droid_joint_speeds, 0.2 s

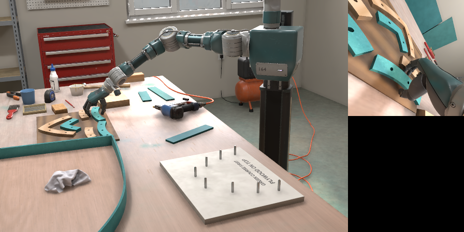R joints 79 101 -113 67 62 -27 36, 262 -812 25, -18 -25 -95, 69 -72 6, 48, tips 13 15 124, 24 78 126, 6 78 125, -10 41 66, -22 39 60. Torso joints 642. Base. Camera 1893 429 684, -85 -42 -32, -43 90 -4

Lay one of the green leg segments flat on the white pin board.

[-0.01, -0.01, -0.02, -0.02, 0.03, 0.02, -0.01, 0.50, 0.000, 0.000, 0.000, 0.000, 0.000, 0.000, 0.000, 0.000, 0.000, 0.000, 0.000, 0.000, 0.000, 0.000, 0.000, -0.001, 0.000, 0.000, 0.00]
